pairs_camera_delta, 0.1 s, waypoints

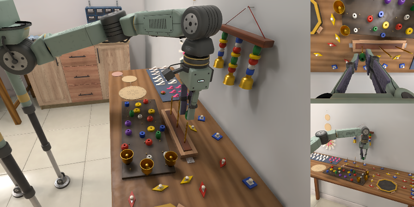R 100 24 548, -1 84 54, -22 -53 82, 18. Base. Camera 468, 1 -84 -54

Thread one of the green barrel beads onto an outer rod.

position x=+0 y=+11 z=+8 rotation rx=+0.0 ry=+0.5 rz=+0.2 grip=-2 | base forward=+0 left=+0 turn_left=+0.0
